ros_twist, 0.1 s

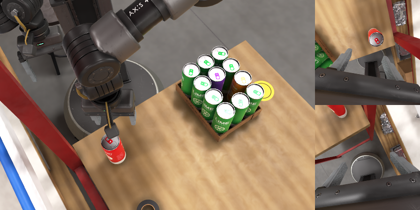R 271 -129 983, 32 0 -95, 0 -100 0, 110. L 490 -8 1017, 0 0 -100, -35 -94 0, 77. Camera 834 7 1754, -42 12 -90, 33 95 -3

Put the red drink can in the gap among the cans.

right_twist: {linear: {x: -0.001, y: -0.002, z: 0.000}, angular: {x: 0.00, y: 0.00, z: -0.01}}
right_gripper: {position: 0.110}
left_twist: {linear: {x: 0.012, y: -0.024, z: -0.031}, angular: {x: 0.00, y: 0.00, z: -0.01}}
left_gripper: {position: 0.077}
